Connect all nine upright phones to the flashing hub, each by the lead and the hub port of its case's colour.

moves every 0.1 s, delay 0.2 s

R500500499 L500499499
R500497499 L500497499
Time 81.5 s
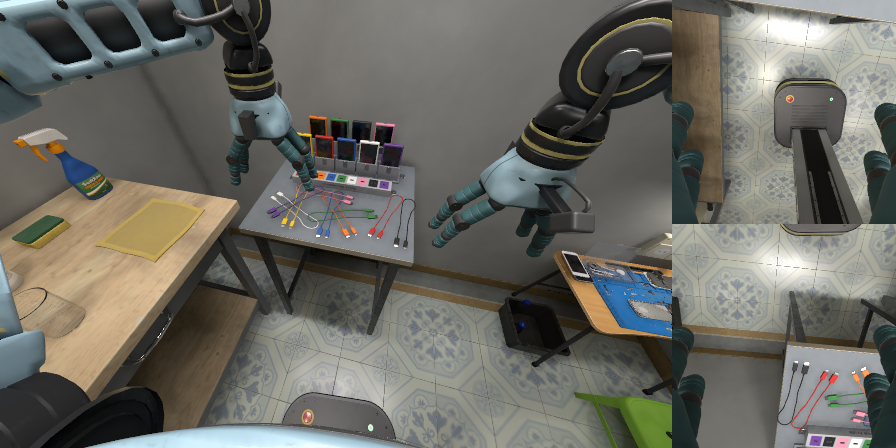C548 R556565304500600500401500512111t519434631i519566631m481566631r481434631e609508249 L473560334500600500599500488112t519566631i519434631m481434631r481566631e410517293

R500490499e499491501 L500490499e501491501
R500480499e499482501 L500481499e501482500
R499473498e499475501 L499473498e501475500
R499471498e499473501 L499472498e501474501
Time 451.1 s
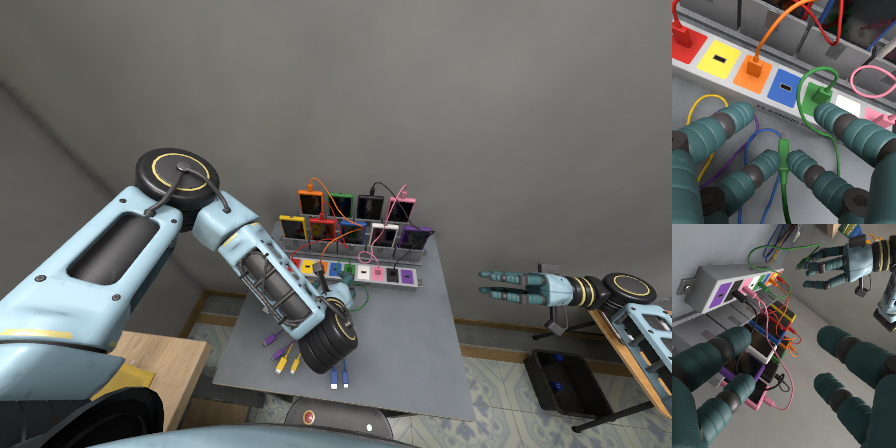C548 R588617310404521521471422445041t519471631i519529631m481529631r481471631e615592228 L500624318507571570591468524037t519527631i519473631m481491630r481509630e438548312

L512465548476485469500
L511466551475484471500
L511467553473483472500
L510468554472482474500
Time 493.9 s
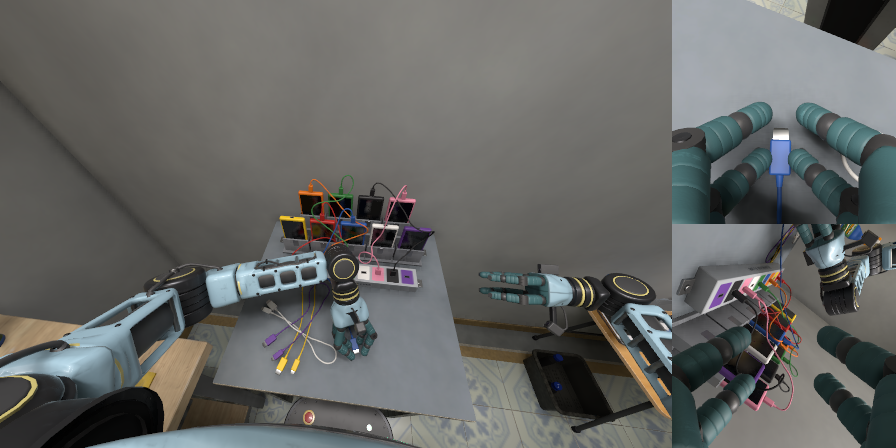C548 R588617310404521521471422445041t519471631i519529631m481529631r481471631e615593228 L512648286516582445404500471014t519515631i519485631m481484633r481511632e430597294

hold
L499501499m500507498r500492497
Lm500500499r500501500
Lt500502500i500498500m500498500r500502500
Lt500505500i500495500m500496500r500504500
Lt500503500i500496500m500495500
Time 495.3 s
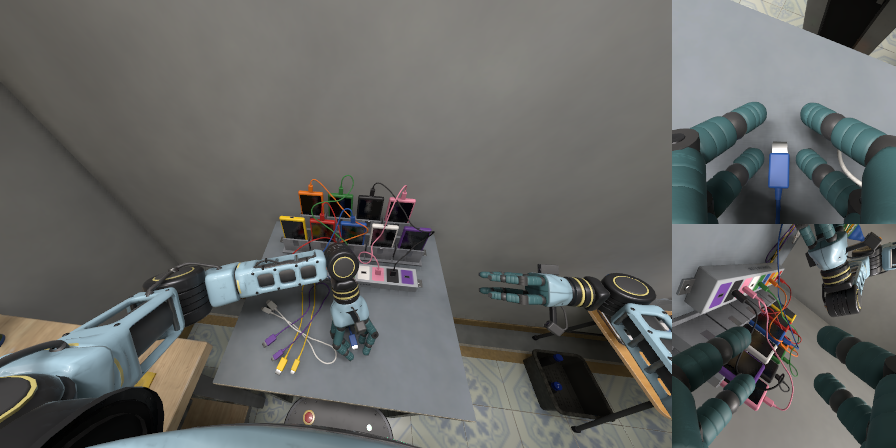C548 R588617310404521521471422445041t519471631i519529631m481529631r481471631e615593228 L512645286516582445404499471021t519518631i519481631m481478632r481518632e429596294

hold
Lm500501500
hold
L499493499t500498500i500504499m500504499r500495499
L499481499499500499500t500493498i500512496m500512496r500487496
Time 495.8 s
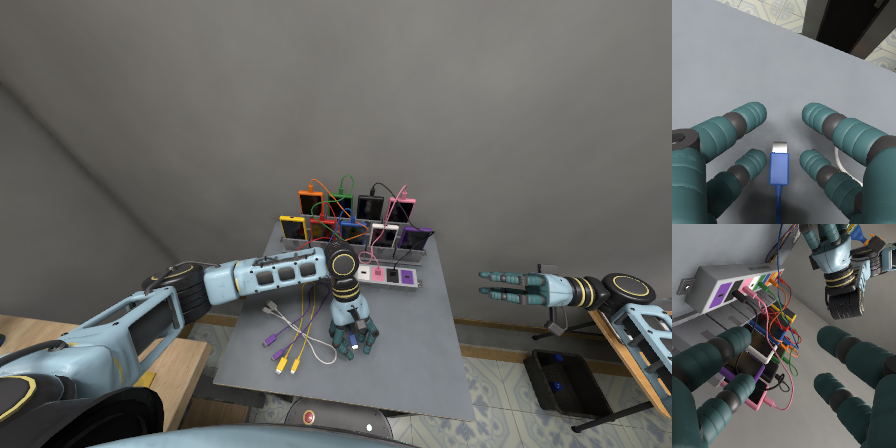C548 R588617310404521521471422445041t519471631i519529631m481529631r481471631e615593228 L512644286516582445404500471022t519519631i519481631m481480631r481519631e429596294

L499474502492500497500t500497499i500506498m500506498r500494498
L498476507481501494500t500501501i500497501m500498501r500503501
L496490515471501492500r500507502
L495508522465502490500t500503501
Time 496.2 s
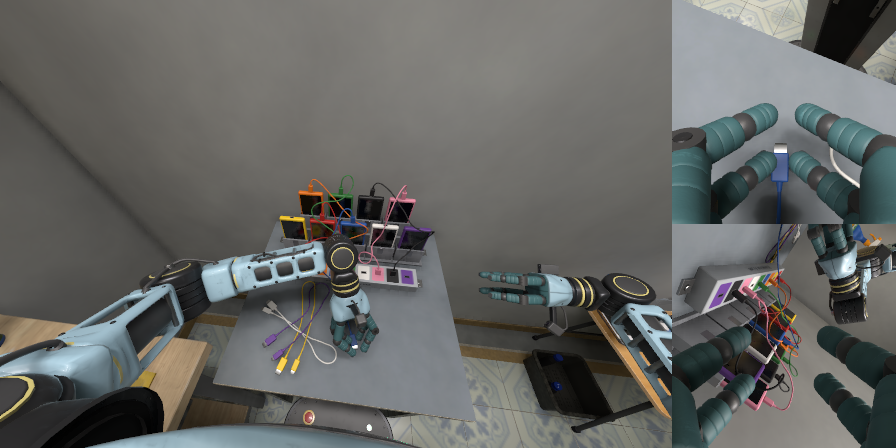C548 R588617310404521521471422445041t519471631i519529631m481529631r481471631e615593228 L512637287518577439404500472011t519515630i519488629m481487629r481512629e429595295

L495522521468501490500
L497528513476501492500
L498524504486500495500
L499515499494500498500
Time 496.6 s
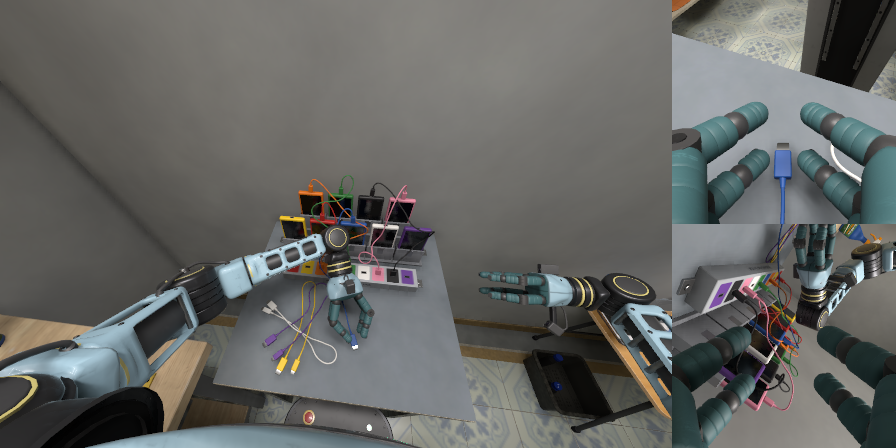C548 R588617310405521521471422445041t519471631i519529631m481529631r481471631e615592227 L511641292523547415404500473020t519518631i519482631m481482631r481518631e438598294

hold
L498502499500500500500
hold
hold
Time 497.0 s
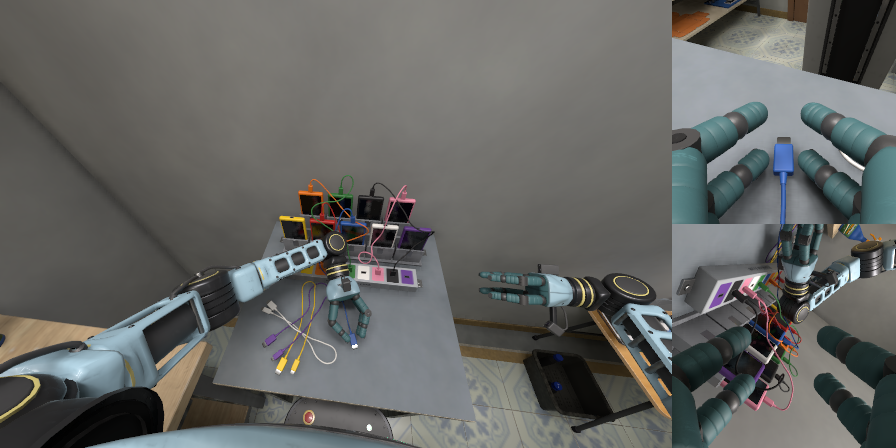C548 R588617310404521521471422445041t519471631i519529631m481529631r481471631e615593228 L511645293524542412404500473020t519518631i519482631m481482631r481518631e441599293

hold
L500500498501501500500
L500501497
L500502497
L499504497500501500500
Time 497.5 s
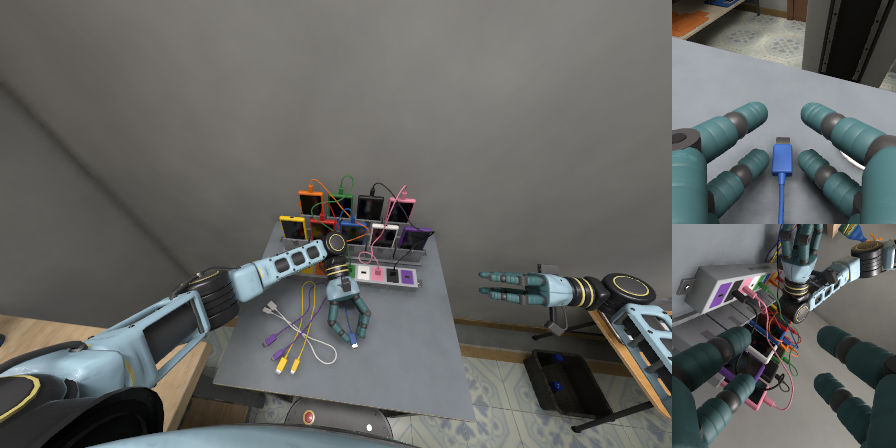C548 R588617310404521521471422445041t519471631i519529631m481529631r481471631e615593228 L511645292523542412403500474020t519518631i519482631m481482631r481518631e442599293

L499505498
L499506498
L499505499
L499504499
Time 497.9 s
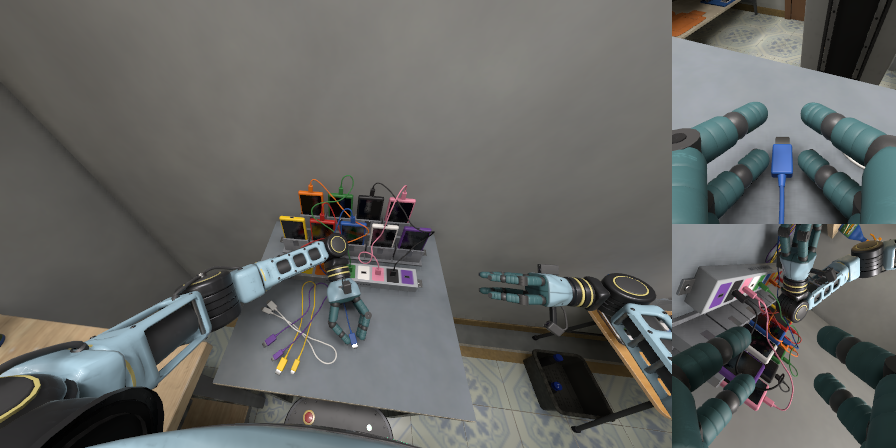C548 R588617310404521521471422445041t519471631i519529631m481529631r481471631e615593228 L511647292523542412403500475020t519518631i519482631m481482631r481518631e443600293

L499503499
L499503499
hold
L499499499
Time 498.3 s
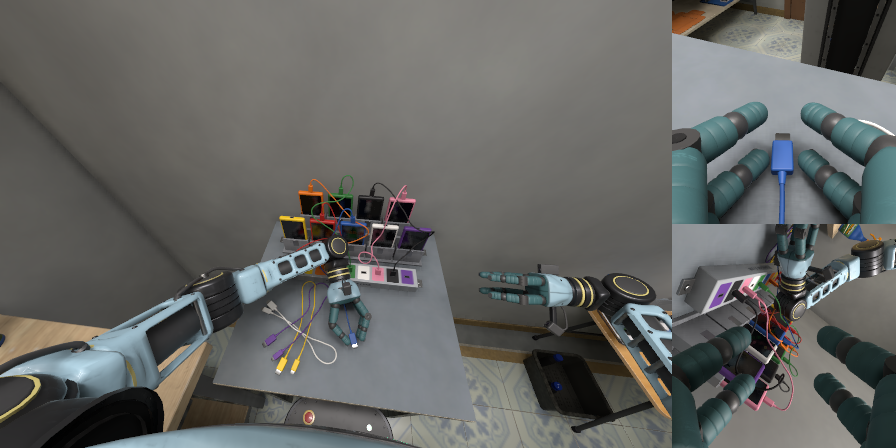C548 R588617310404521521471422445041t519471631i519529631m481529631r481471631e615593228 L511648292523542412403500475020t519518631i519482631m481482631r481518631e443600293

hold
hold
hold
hold
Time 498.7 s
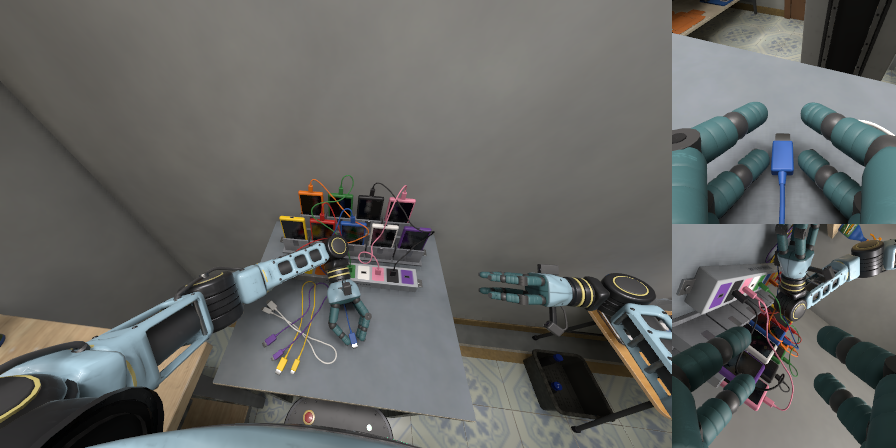C548 R588617310404521521471422445041t519471631i519529631m481529631r481471631e615593228 L511648292523542412403500475020t519518631i519482631m481482631r481518631e443600293

hold
Lt500497500i500503500m500514498r500487498
hold
Lm500512498r500488498
Lm500517495r500483495
Lm500518493r500482494
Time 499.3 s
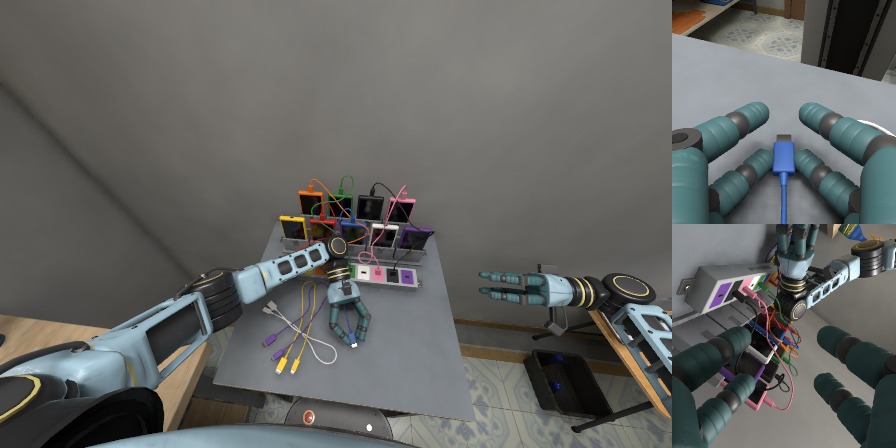C548 R588617310404521521471422445041t519471631i519529631m481529631r481471631e615593228 L511648292523542412403500475016t519516631i519484631m481486632r481514632e443600293

hold
Lm500518493
hold
hold
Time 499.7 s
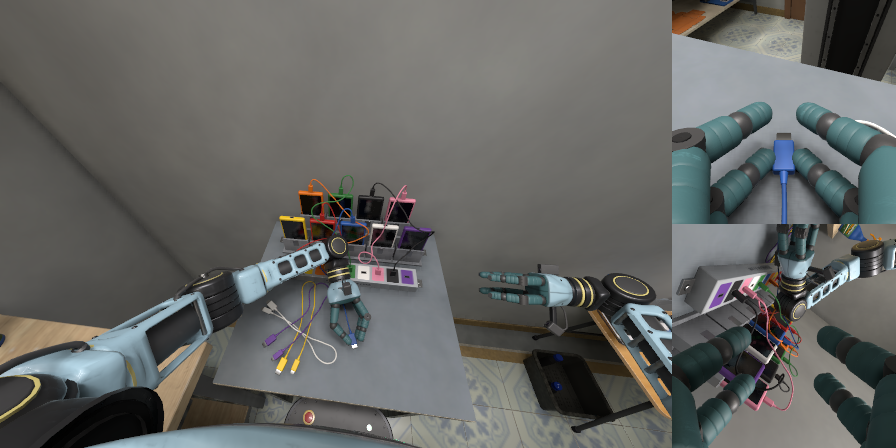C548 R588617310404521521471422445041t519471631i519529631m481529631r481471631e615593228 L511648292523542412403500475014t519515631i519485631m481487633r481513633e443600293

L502498486
L506496471
L511489454
L513481447502500500500
L509468461510500499500
L504457482521501499500
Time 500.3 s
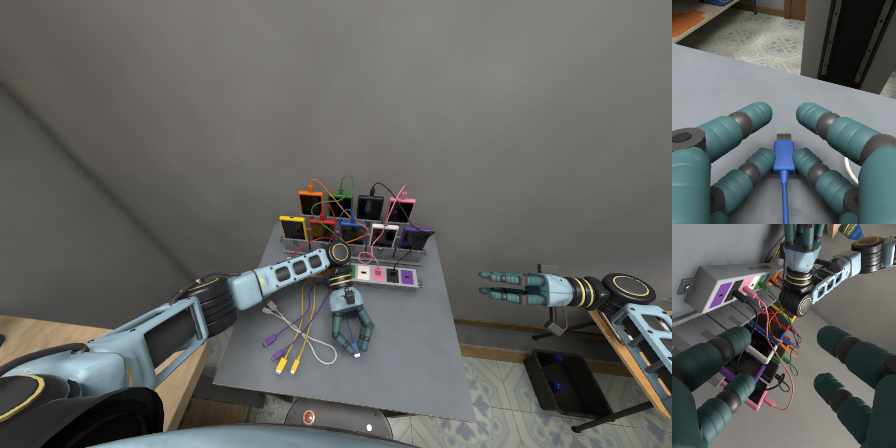C548 R588617310404521521471422445041t519471631i519529631m481529631r481471631e615593227 L513646282523543412403500475014t519515631i519485631m481487633r481514633e438603289

L499455506531502498500
L497460522538503498500
L495467534541504499500e490468527
L495473542542505500500e495466527
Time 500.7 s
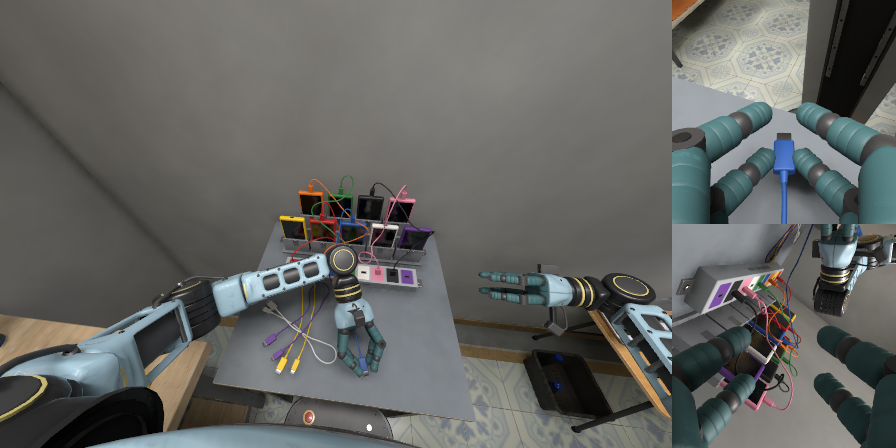C548 R588617310404521521471422445041t519471631i519529631m481529631r481471631e615593228 L515634277522563426403507477014t519515631i519485631m481487633r481514633e431599292

L494478549542506501500
L492483553541507503500
L490488557541507505500
L489493559542508506500
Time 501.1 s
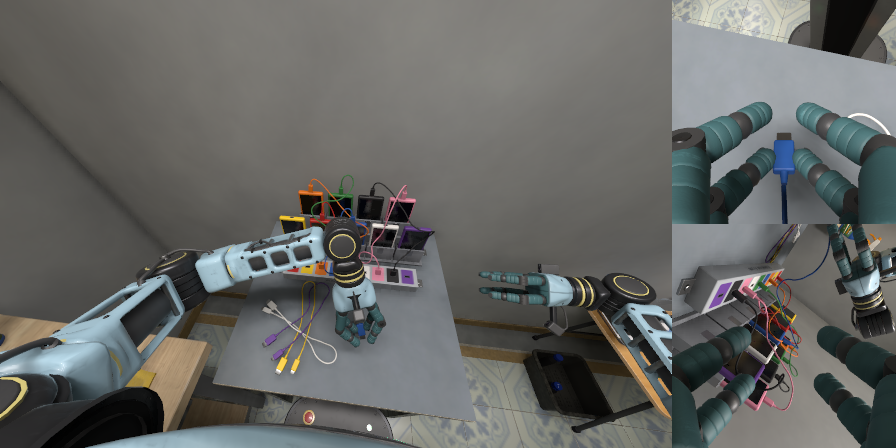C548 R588617310404521521471422445041t519471631i519529631m481529631r481471631e615592228 L514625293519591463402516489014t519515631i519485631m481487633r481514633e429587301

L486500561542508507500
L483508560541508509500
L478521556535506509500
L474531548528505508500
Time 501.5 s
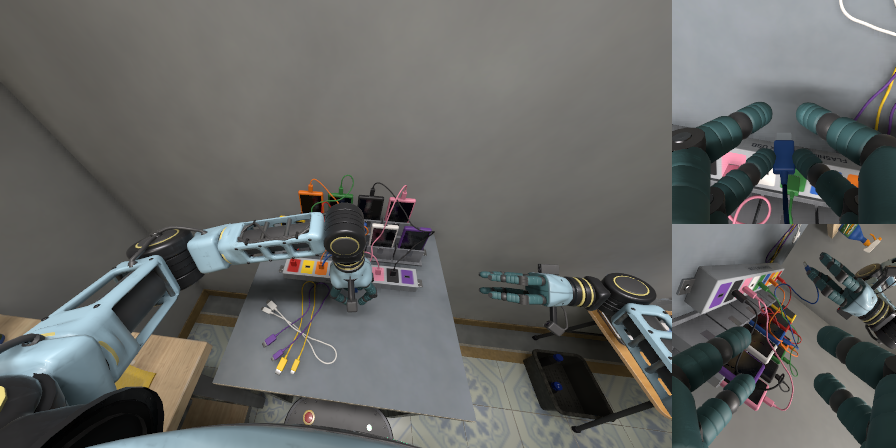C548 R588617310404521521471422445041t519471631i519529631m481529631r481471631e615592228 L510624314511599508401510504014t519515631i519485631m481487633r481514633e428580305

L474536534518503505500
L476533520
L484523509
hold
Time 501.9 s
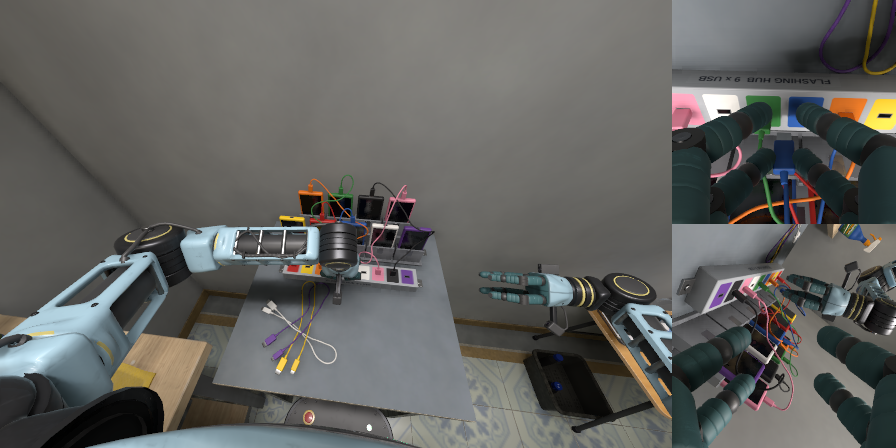C548 R588617310404521521471422445041t519471631i519529631m481529631r481471631e615592228 L502633330504593537401500511014t519515631i519485631m481487633r481514633e423580303

hold
hold
hold
hold
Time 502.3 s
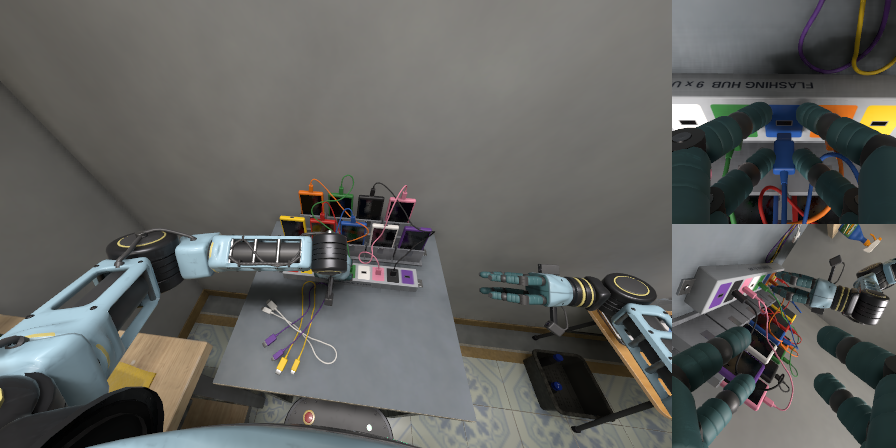C548 R588617310404521521471422445041t519471631i519529631m481529631r481471631e615592228 L500637331504592538401499511014t519515631i519485631m481487633r481514633e421581302

hold
L499497499
L500496499499500500500
L503496500496500500500
L504499500494500500500
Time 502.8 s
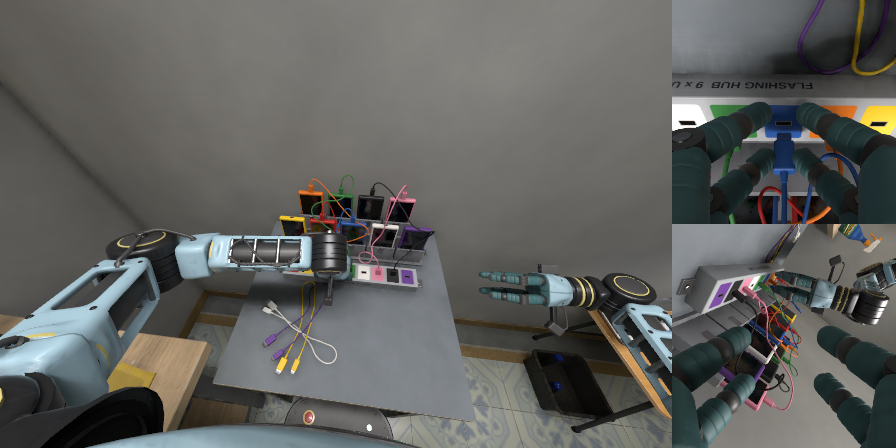C548 R588617310404521521471422445041t519471631i519529631m481529631r481471631e615592228 L500637331504592538401499511014t519515631i519485631m481487633r481514633e421581302

L503502500
L501505499
L499507499
L498507499
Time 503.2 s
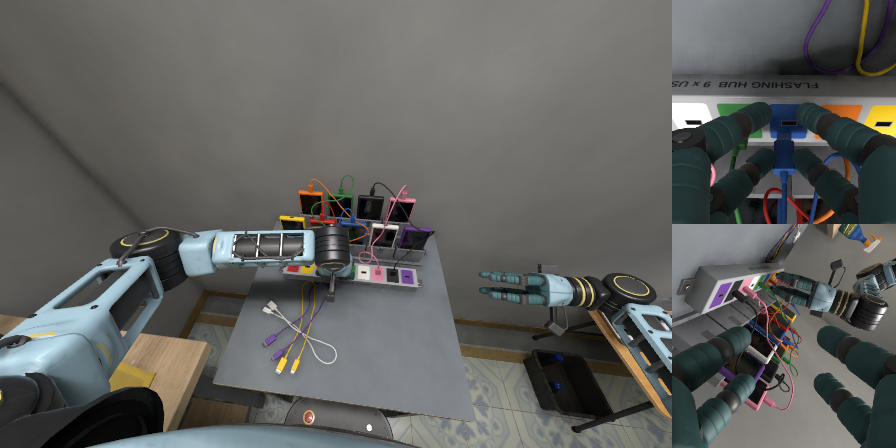C548 R588617310404521521471422445041t519471631i519529631m481529631r481471631e615592228 L501637331503594533401500511014t519515631i519485631m481487633r481514633e423581303

L498506499
hold
hold
L497500499
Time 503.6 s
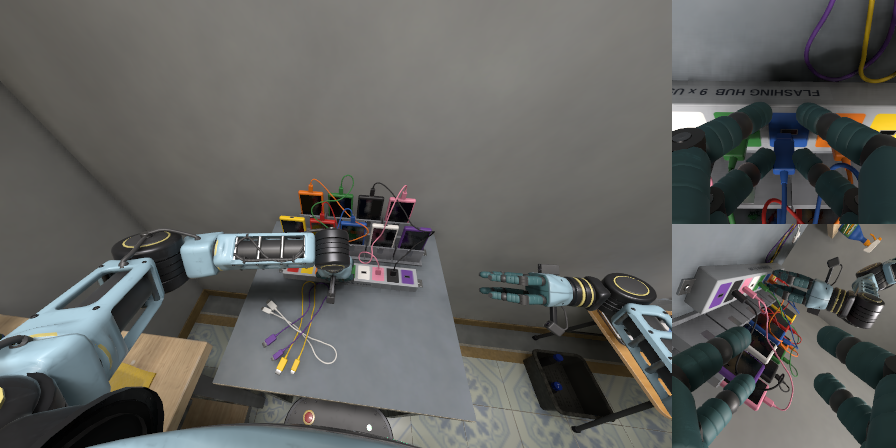C548 R588617310404521521471422445041t519471631i519529631m481529631r481471631e615592228 L501640332503594533401500511014t519515631i519485631m481487633r481514633e423581302

L495500500
L493500500
L492500500
L492499500
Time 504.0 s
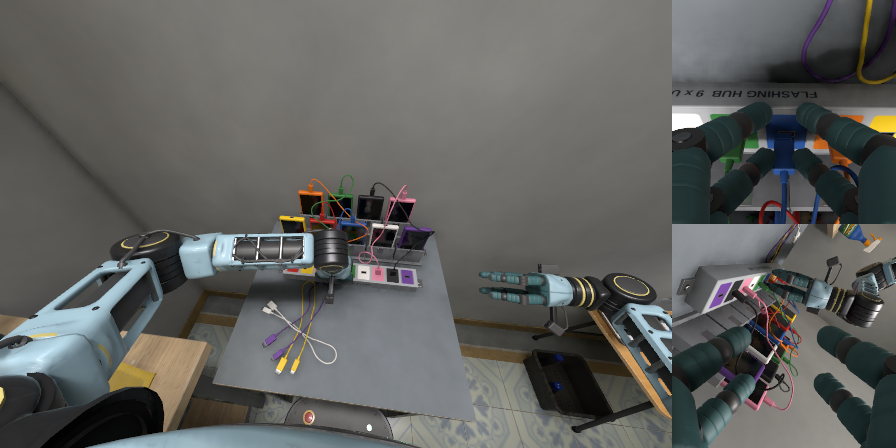C548 R588617310404521521471422445041t519471631i519529631m481529631r481471631e615592228 L500640332504594533401500511014t519515631i519485631m481487633r481514633e422581302

L493499500
hold
L499500499
L502500499
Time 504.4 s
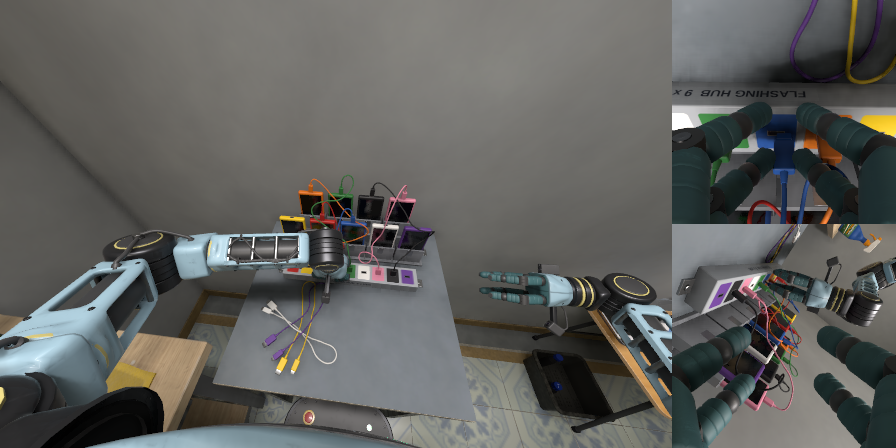C548 R588617310404521521471422445041t519471631i519529631m481529631r481471631e615592228 L498640332504594533401500511014t519515631i519485631m481487633r481514633e420581302

L504500498e505497503
L505499498
hold
hold
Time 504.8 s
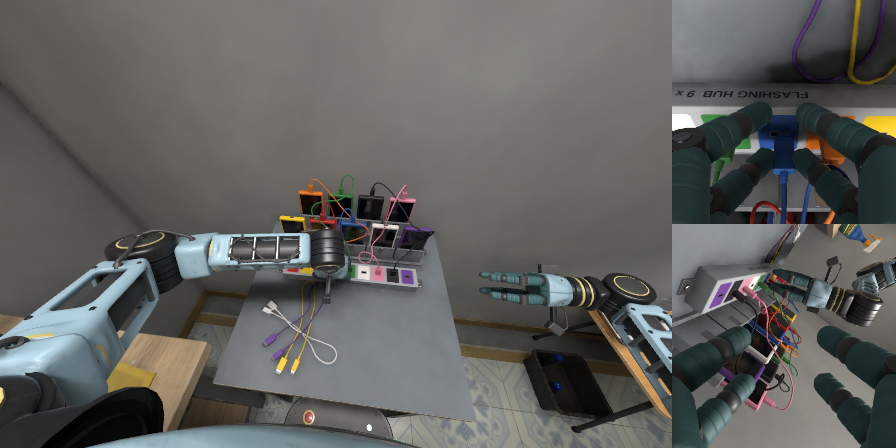C548 R588617310404521521471422445041t519471631i519529631m481529631r481471631e615592228 L499640332504594533401500511014t519515631i519485631m481487633r481514633e421581302

hold
L499500500
L500501500500497500500
L501502500500494500500
L501502499500496500500
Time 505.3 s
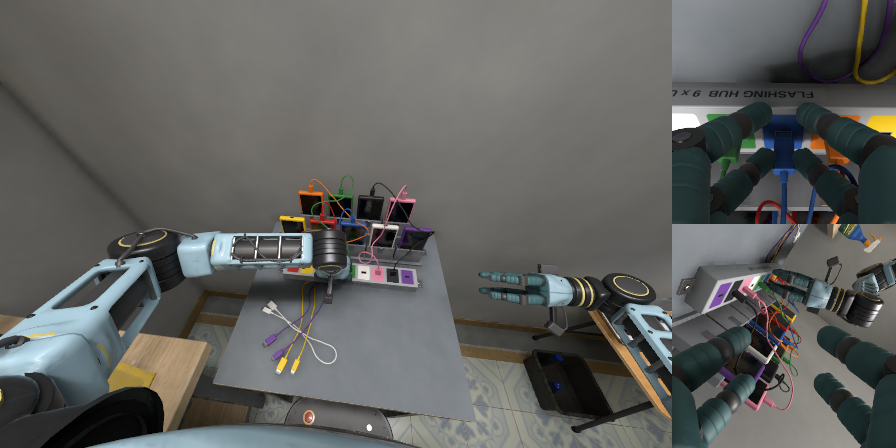C548 R588617310404521521471422445041t519471631i519529631m481529631r481471631e615593228 L499640332503594533401500511014t519515631i519485631m481487633r481514633e422581302

L499502499500502500500
L497501500500508500500
L496501500500511500500
L498502500500507500500
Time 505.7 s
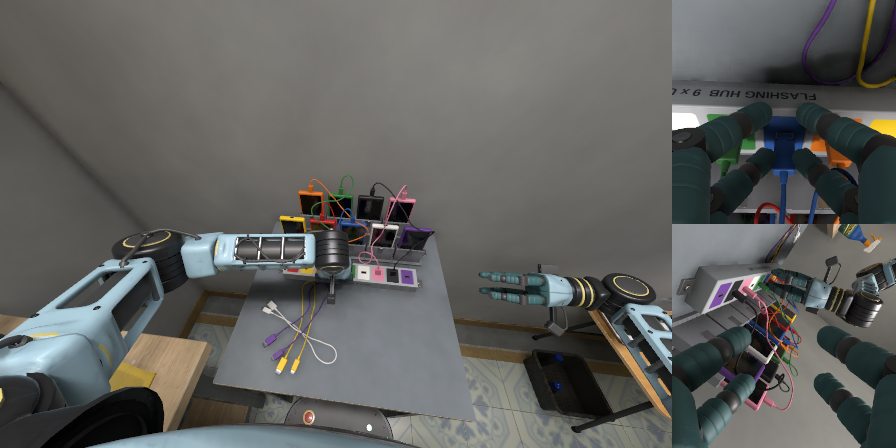C548 R588617310404521521471422445041t519471631i519529631m481529631r481471631e615593228 L500641332503594533401500510014t519515631i519485631m481487633r481514633e422581303

L499503500500499500500
L500504500500495500500
L500505500
L500506500
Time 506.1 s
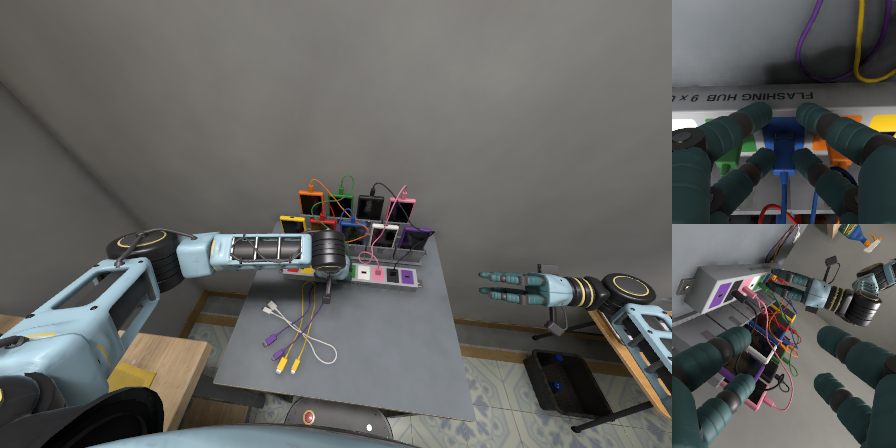C548 R588617310404521521471422445041t519471631i519529631m481529631r481471631e615593228 L500641332504594533401499513014t519515631i519485631m481487633r481514633e422581303

hold
L499504499
hold
hold
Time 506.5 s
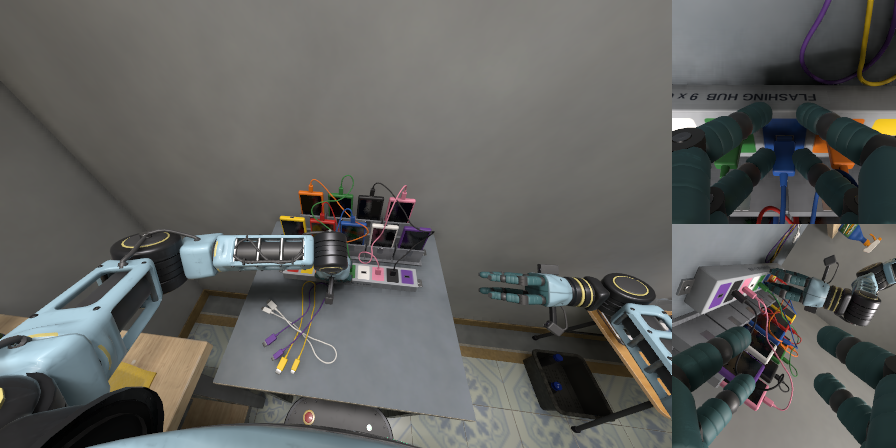C548 R588617311404521521471422445041t519471631i519529631m481529631r481471631e615593228 L500642332503594534401499512014t519515631i519485631m481487633r481514633e423581303

L499501499t500501500i500499500m500511495r500490495
L499500499500500500500t500503500i500497500m500494498r500506498
L499499499m500493498r500507498
L499498499m500492498r500506498
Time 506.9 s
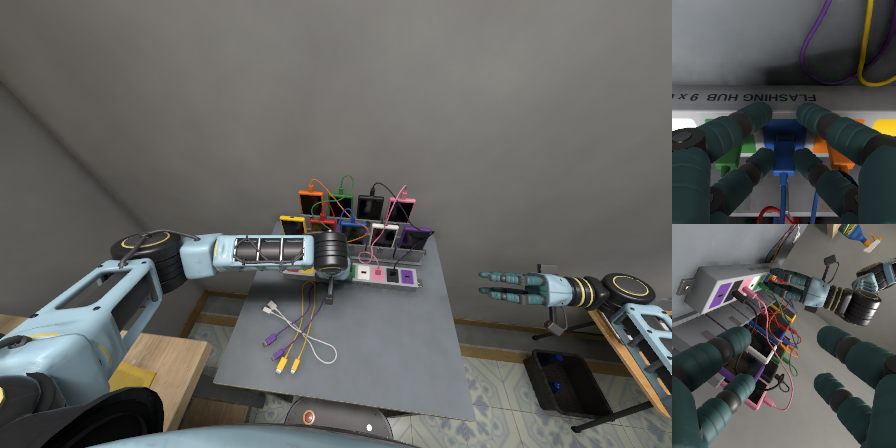C548 R588617311404521521471422445041t519471631i519529631m481529631r481471631e615593228 L500641332503594534401499512016t519516631i519484631m481486632r481515632e422581303

L499494500m500496499
L499492501m500499500r500500501
L499490502m500502501r500499501
L499490502
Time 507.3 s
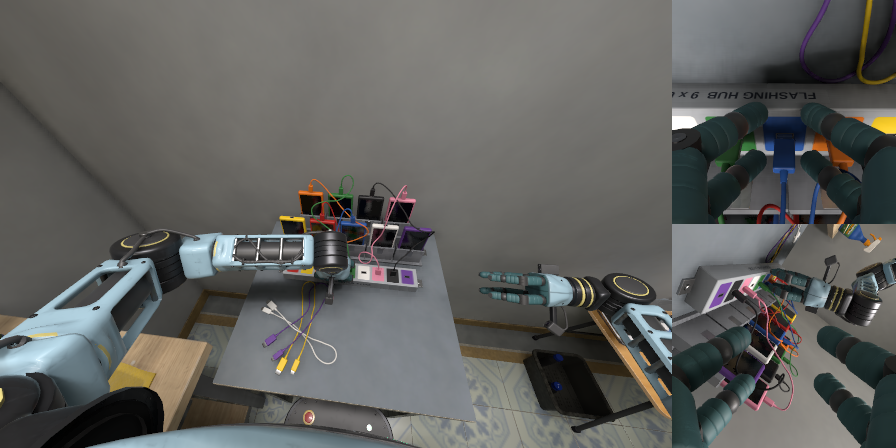C548 R588617310404521521471422445041t519471631i519529631m481529631r481471631e615593228 L500640332503594534401499512020t519518631i519482631m481480630r481520630e422581302

Lr500499500
L499496500
hold
hold
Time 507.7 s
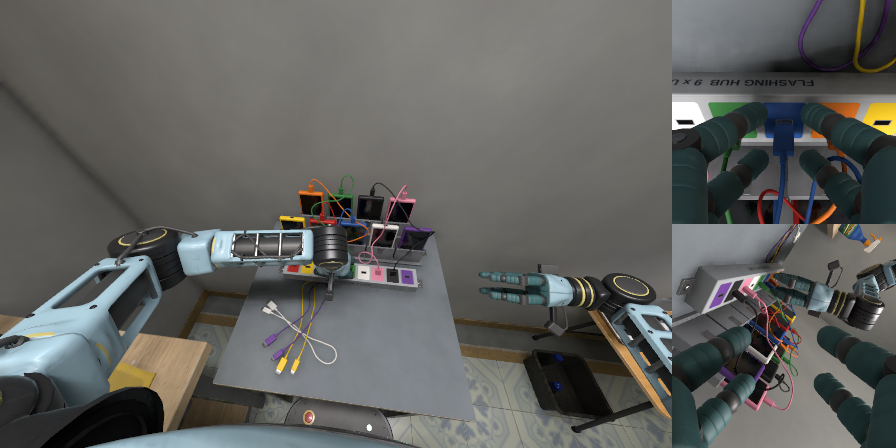C548 R588617310404521521471422445041t519471631i519529631m481529631r481471631e615593228 L500638333503594534401499512020t519518631i519482631m481482631r481519631e422580303

hold
Lt500497500i500503500m500517495r500482496
Lm500520493r500480493
Lr500482493
Lm500515492r500487493
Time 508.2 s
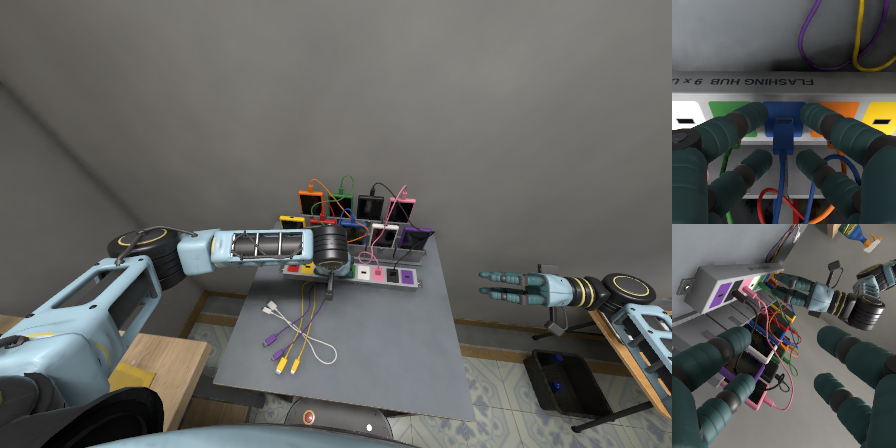C548 R588617310404521521471422445041t519471631i519529631m481529631r481471631e615593228 L500638333503594534401499512017t519516631i519483631m481491629r481509629e422580303

Lm500521488r500479488
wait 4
L499501499501500499500
L499503499
L498505499
L498506499
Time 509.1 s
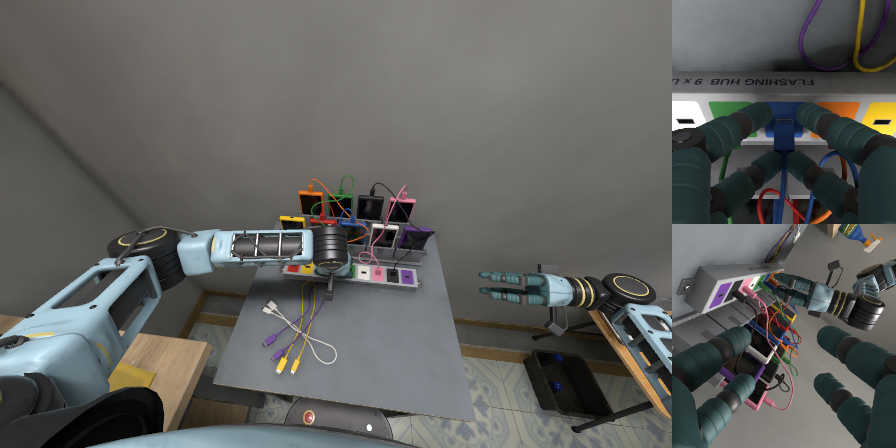C548 R588617310404521521471422445041t519471631i519529631m481529631r481471631e615593228 L500638333504594535401500512014t519515631i519485631m481492629r481508629e422580303

L498508499
L499509500
L499511500
L499510500
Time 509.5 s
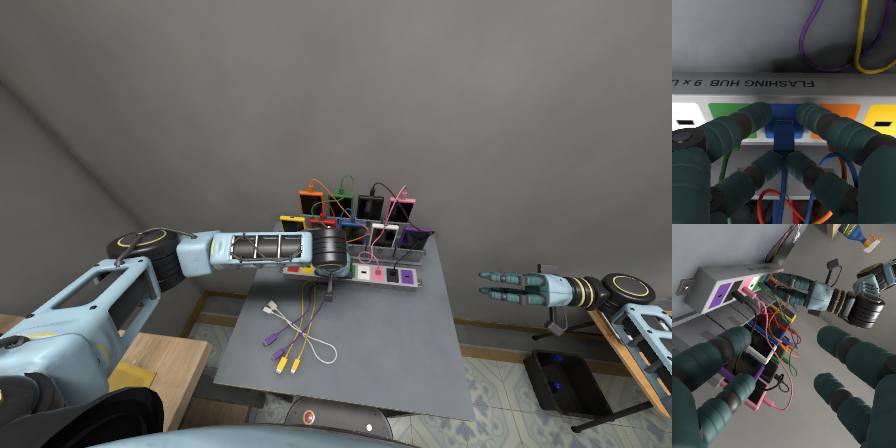C548 R588617311404521521471422445041t519471631i519529631m481529631r481471631e615593228 L500639333504593535401500512014t519515631i519485631m481492629r481508629e422581303

hold
L498509500
L498509500498500500500
hold
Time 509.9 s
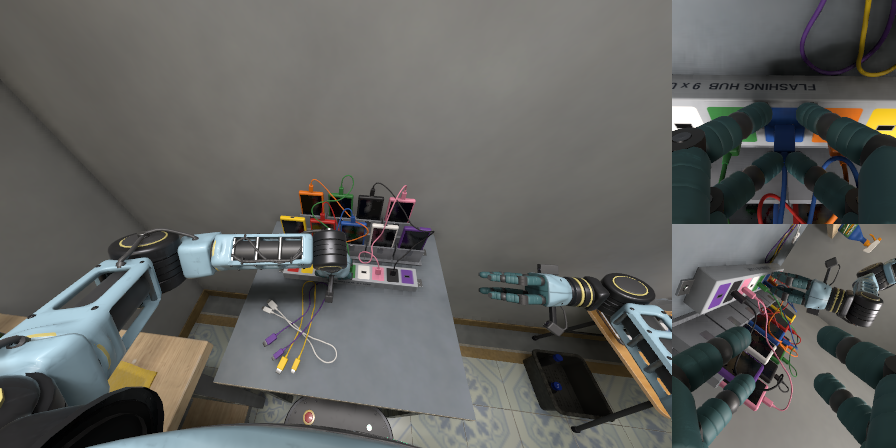C548 R588617311404521521471422445041t519471631i519529631m481529631r481471631e615593229 L500640334504593536401500512014t519515631i519485631m481492628r481509628e422581303

hold
Rt500498500i500502500m500502500r500498500
Rt500489502i500511502m500511502r500489502
Rt500476502i500524502m500524502r500476502
Rt500470500i500532500m500532500r500468500
Rt500473498i500528498m500528498r500472498
hold
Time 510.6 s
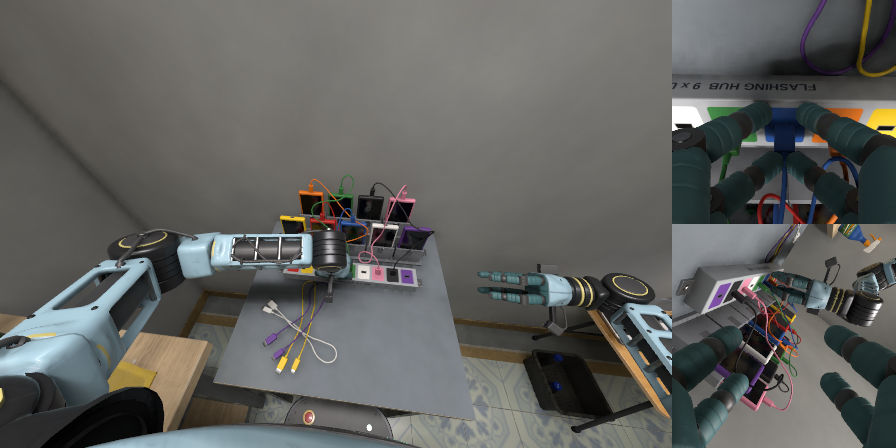C548 R588617311404521521471422445071t519456634i519543633m481543634r481457634e615593229 L500640334505593536401500512014t519515631i519485631m481492628r481509628e422581303

Rr500491498
hold
hold
Ri500501500 L499504500499500500500t500503500i500497500m500487503r500511503
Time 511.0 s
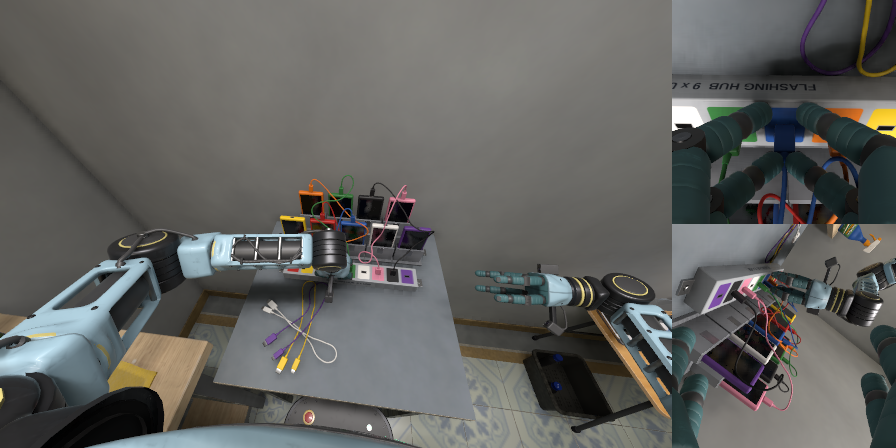C548 R588617311404521521471422445111t519434631i519565631m481565631r481435631e615593229 L500640334505593536401500512014t519515631i519485631m481492628r481509628e422581303

L499500499500500500500m500485504r500513504
L499499499m500483504r500515504
Lm500490502r500514504
Lm500499500r500504501
L498496497m500504499r500498499
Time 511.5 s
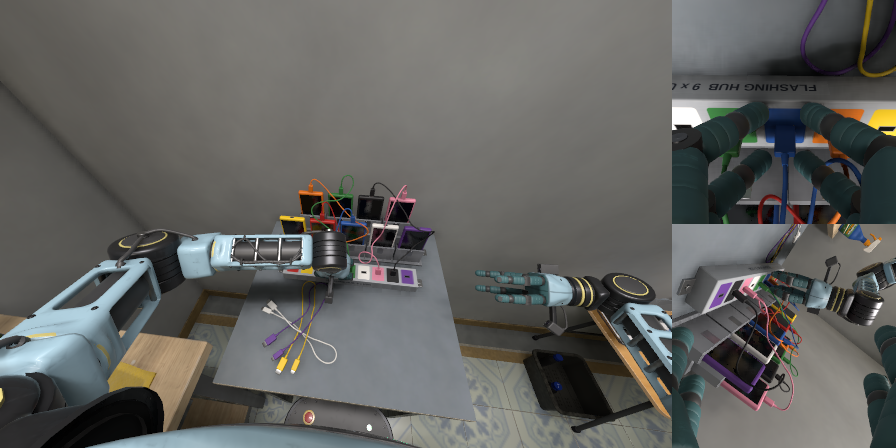C548 R588617310404521521471422445111t519434631i519566631m481566631r481434631e615592227 L500640333504593536401500512020t519518631i519482631m481479632r481520632e422581302

L498485494r500495499
L498471490
L501458484500502496500
L501454480499506490500
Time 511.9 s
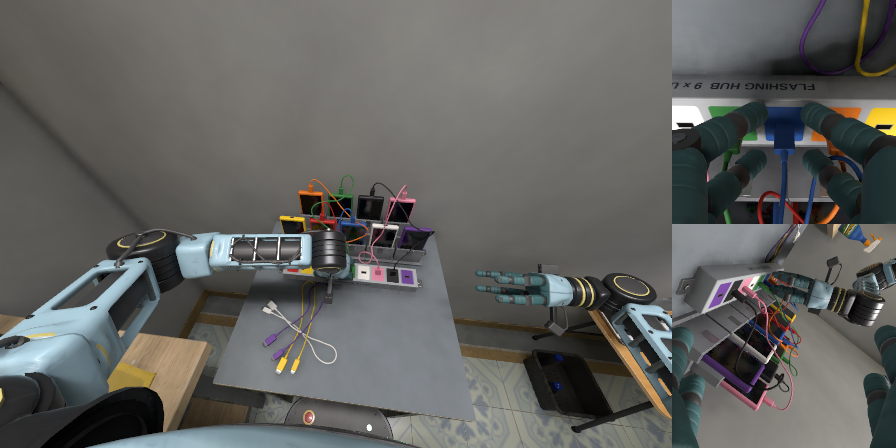C548 R588617310404521521471422445111t519434631i519566631m481566631r481434631e615592228 L500637332505593536401500512020t519518631i519482631m481481631r481520631e421580303

L490465486499513480500
L474480495498518471500
L452493504498521467500
L435498507499521466500
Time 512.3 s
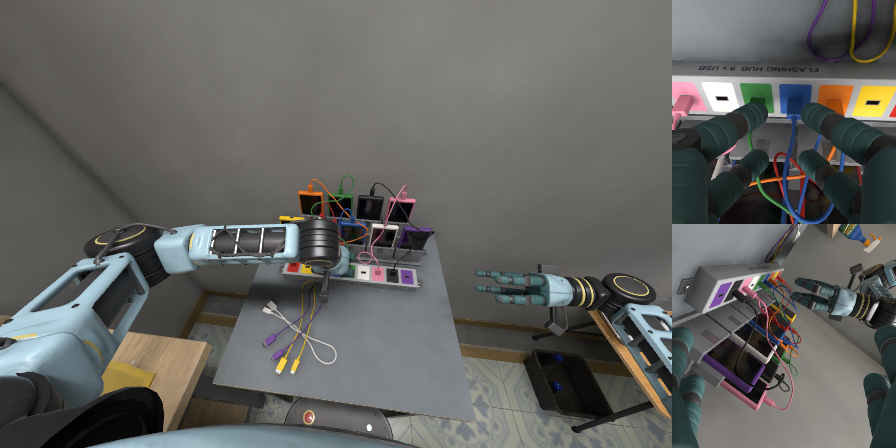C548 R588617310404520521471422445111t519434631i519566631m481566631r481434631e614593228 L499624327520592534403514520020t519518631i519482631m481482631r481518631e407576298

L426499508501518469500
L423498508502515471500
L422497508503512474500
L421496508503511475500
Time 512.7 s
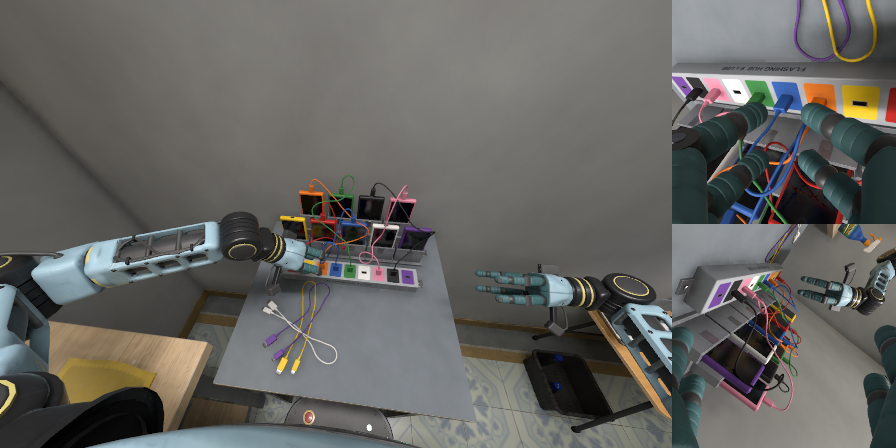C548 R589617310404521521471422445111t519434631i519566631m481566631r481434631e615593228 L481623328559578522422548540020t519518631i519482631m481482631r481518631e382566273

L420494506503511475500
L422492503503511474500
L437491501504509477500
L455491499504507482500
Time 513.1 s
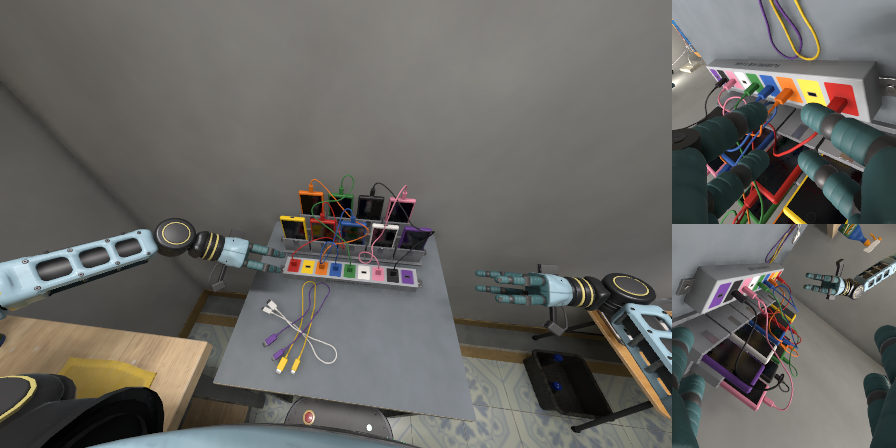C548 R588617311404521521471422445111t519434631i519566631m481566631r481434631e615593228 L455622329580558512445566551020t519518631i519482631m481482631r481518631e376558261

L470493498503505487500
L477494497501505489500
L479495497501505490500e502510502
L478495497501505491500e502516498
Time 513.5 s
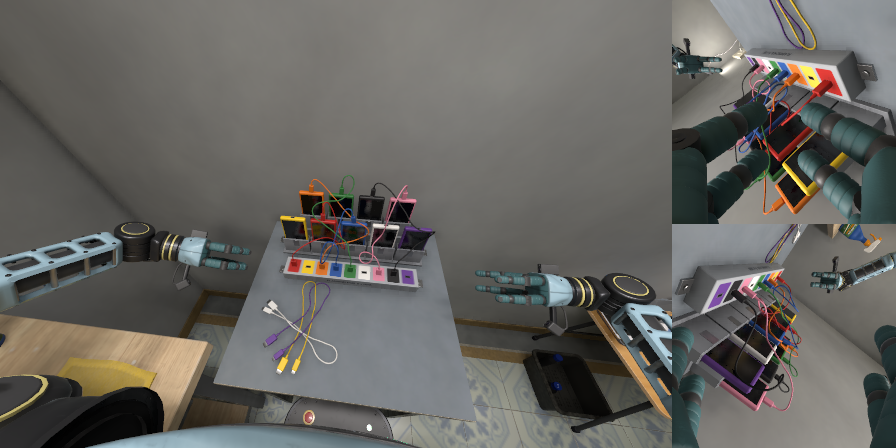C548 R589617311405521521471422445111t519434631i519566631m481566631r481434631e615593228 L440619329591540507463574557020t519518631i519482631m481482631r481518631e376559260

L478496497501504491500e503522499
L479498499501504490500e505527500
L482500501501504489500e508533504
L488502502501503492500e507526505
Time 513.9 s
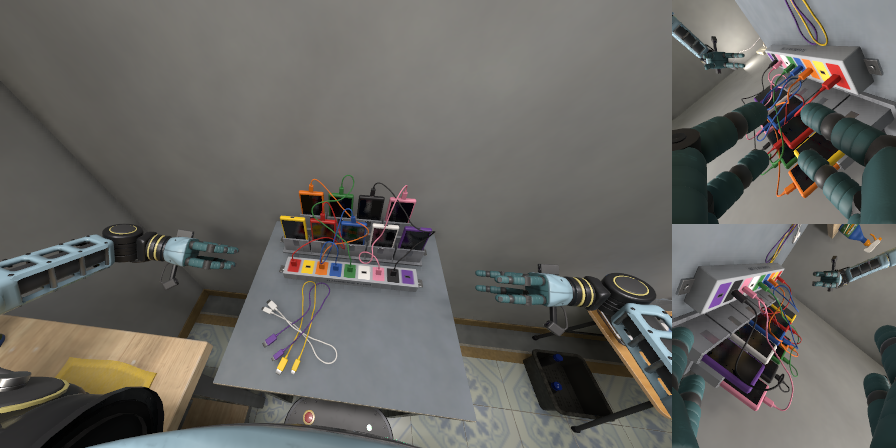C548 R589617310405521521471422445111t519434631i519566631m481566631r481434631e615593228 L433617328595530502475577559020t519518631i519482631m481482631r481518631e377565260

hold
L499500500500501498500
hold
hold
